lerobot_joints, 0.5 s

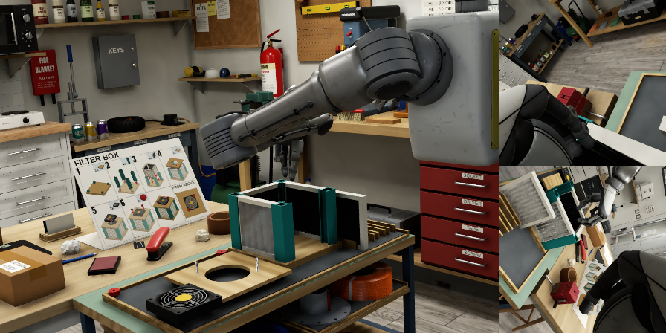R joints 19 68 6 94 104 -77 -87, 624 -521 342, 57 1 -82, 5 100 5, 25, tips 14 22 134, 16 80 135, 7 47 80, -11 43 71. L joints 62 27 -71 106 33 -75 57, 627 -63 219, 6 8 -100, -84 55 -1, 29, tips 15 -28 134, 25 -73 136, 6 -73 135, -11 -44 71. Torso joints 801. Base. Camera -586 1201 617, 72 -66 -21, -69 -73 -7
{"right_j1.pos": 19.4, "right_j2.pos": 68.4, "right_j3.pos": 6.4, "right_j4.pos": 94.0, "right_j5.pos": 103.8, "right_j6.pos": -76.7, "right_j7.pos": -86.9, "right_grip.pos": 24, "right_thumb_x.pos": 13.9, "right_thumb_y.pos": 22.2, "right_thumb_z.pos": 134.5, "right_index_x.pos": 16.2, "right_index_y.pos": 79.7, "right_index_z.pos": 135.0, "right_middle_x.pos": 6.7, "right_middle_y.pos": 47.0, "right_middle_z.pos": 79.8, "right_ring_x.pos": -10.7, "right_ring_y.pos": 43.2, "right_ring_z.pos": 70.9, "left_j1.pos": 62.2, "left_j2.pos": 27.2, "left_j3.pos": -71.1, "left_j4.pos": 106.2, "left_j5.pos": 32.7, "left_j6.pos": -74.8, "left_j7.pos": 56.5, "left_grip.pos": 28, "left_thumb_x.pos": 14.8, "left_thumb_y.pos": -27.9, "left_thumb_z.pos": 134.2, "left_index_x.pos": 25.3, "left_index_y.pos": -72.5, "left_index_z.pos": 135.9, "left_middle_x.pos": 6.5, "left_middle_y.pos": -73.2, "left_middle_z.pos": 135.4, "left_ring_x.pos": -11.1, "left_ring_y.pos": -43.9, "left_ring_z.pos": 71.1, "t1.pos": 800.6, "forward.pos": 0.0, "left.pos": 0.0, "turn_left.pos": 0.0}

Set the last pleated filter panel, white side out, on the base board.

{"right_j1.pos": 19.4, "right_j2.pos": 68.3, "right_j3.pos": 6.4, "right_j4.pos": 94.0, "right_j5.pos": 103.7, "right_j6.pos": -76.6, "right_j7.pos": -86.9, "right_grip.pos": 24, "right_thumb_x.pos": 13.9, "right_thumb_y.pos": 22.2, "right_thumb_z.pos": 134.5, "right_index_x.pos": 16.2, "right_index_y.pos": 79.3, "right_index_z.pos": 135.0, "right_middle_x.pos": 6.6, "right_middle_y.pos": 47.1, "right_middle_z.pos": 80.0, "right_ring_x.pos": -10.9, "right_ring_y.pos": 43.5, "right_ring_z.pos": 70.2, "left_j1.pos": 64.1, "left_j2.pos": 28.2, "left_j3.pos": -75.8, "left_j4.pos": 111.8, "left_j5.pos": 36.0, "left_j6.pos": -66.2, "left_j7.pos": 42.3, "left_grip.pos": 28, "left_thumb_x.pos": 14.7, "left_thumb_y.pos": -27.7, "left_thumb_z.pos": 134.0, "left_index_x.pos": 25.4, "left_index_y.pos": -72.5, "left_index_z.pos": 135.9, "left_middle_x.pos": 6.4, "left_middle_y.pos": -74.1, "left_middle_z.pos": 135.4, "left_ring_x.pos": -11.1, "left_ring_y.pos": -43.9, "left_ring_z.pos": 71.2, "t1.pos": 801.8, "forward.pos": 0.0, "left.pos": 0.1, "turn_left.pos": 0.0}
